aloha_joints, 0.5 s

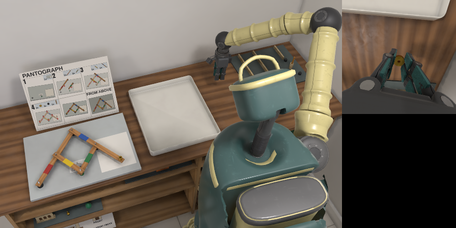R joints 124 28 37 100 -61 -54 -34, 764 -167 118, 0 0 -100, 99 -13 0, 23. Torso joints 590. Base. Camera -505 438 1497, 61 -17 -78, -25 -97 1
[2.161, 0.488, 0.649, 1.751, -1.062, -0.950, -0.589, 0.20, 0.590, 0.000, 0.000, 0.000]

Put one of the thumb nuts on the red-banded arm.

[2.160, 0.485, 0.650, 1.750, -1.062, -0.949, -0.587, 0.13, 0.590, 0.000, 0.000, 0.263]
